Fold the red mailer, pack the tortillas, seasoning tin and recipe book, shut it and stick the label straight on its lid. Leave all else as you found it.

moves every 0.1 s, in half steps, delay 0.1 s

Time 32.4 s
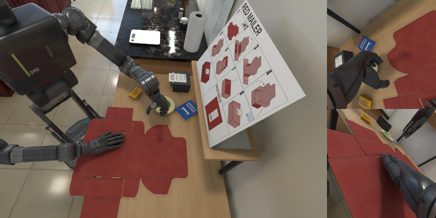C555 R440719336521597512581475554031t555604574i526645596m500656599r481646597l460620588e336677308 L505680367466594494407466484061t515491624i521416625m504415625r488415621l472413609e466660429

R470492533i503493507m508487514l500502497
R483470514m509487513r504493507l500499500
R491454505i501495505
R479452484i499500500m505490508r500499501l499502497
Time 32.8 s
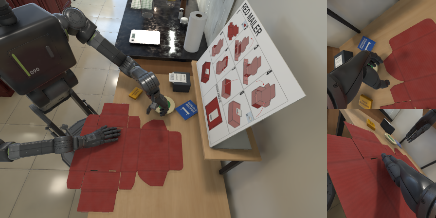C555 R435715341518598511580479556024t555604574i529638602m507647608r486639604l461620589e332677309 L505680367466594494407466484061t515491624i521416625m504415625r488415621l472413609e466660430

R451462454i498505496m500501500r497505495l499504495
R419480431i498506494m496508493r496506494
R401498429m495509492r497505494
R392510438m496505494
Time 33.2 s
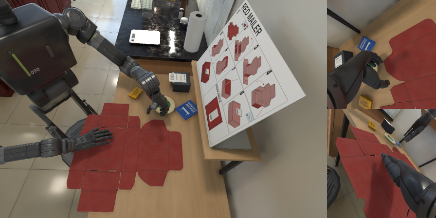C555 R425710332515598510580482557026t555604574i527643598m508648609r483643599l460621588e326672302 L505680367466594494407466484061t515491624i521416625m504415625r488415621l472413609e466660429

R392514443i499499500m498504495e396434477
R416512458i499499500
R457506478i500499500
Ri501505494
